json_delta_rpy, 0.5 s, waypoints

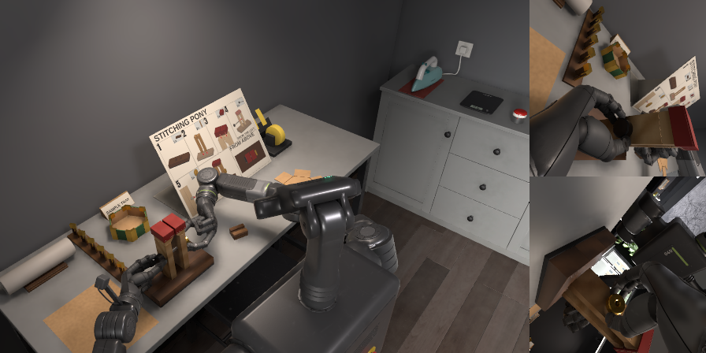R 480 -59 104, -7 100 0, -97 -7 -23, 27, tips 14 26 124, 24 67 125, 6 68 125, -10 43 56, -22 42 51. L 472 41 105, 6 -100 0, -91 -6 42, 27, tips 15 -26 124, 24 -68 126, 6 -67 125, -10 -43 56, -22 -42 51. Base. Camera -267 414 1000, 54 -57 -61, -73 -69 0

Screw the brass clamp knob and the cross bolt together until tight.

{"right": {"position": {"x": -0.4, "y": -0.4, "z": 0.2}, "rotation": {"roll": 6.0, "pitch": -56.7, "yaw": -3.4}, "grip": 0.37, "thumb": {"thumb_x": 0.5, "thumb_y": -4.6, "thumb_z": 0.0}, "index": {"index_x": -0.2, "index_y": 3.4, "index_z": 0.0}, "middle": {"middle_x": 0.0, "middle_y": 4.2, "middle_z": 0.1}, "ring": {"ring_x": -0.1, "ring_y": -0.1, "ring_z": 0.1}, "little": {"little_x": 0.7, "little_y": -0.8, "little_z": 0.7}}, "left": {"position": {"x": 1.9, "y": 0.1, "z": 0.8}, "rotation": {"roll": -5.5, "pitch": 56.5, "yaw": -2.6}, "grip": 0.37, "thumb": {"thumb_x": -0.3, "thumb_y": 3.6, "thumb_z": 0.0}, "index": {"index_x": -0.1, "index_y": -4.8, "index_z": 0.0}, "middle": {"middle_x": 0.0, "middle_y": -4.9, "middle_z": 0.0}, "ring": {"ring_x": -0.1, "ring_y": 0.9, "ring_z": 1.4}, "little": {"little_x": 0.4, "little_y": 0.0, "little_z": 0.0}}, "base": {"forward": 0.0, "left": -0.2, "turn_left": 0.0}}
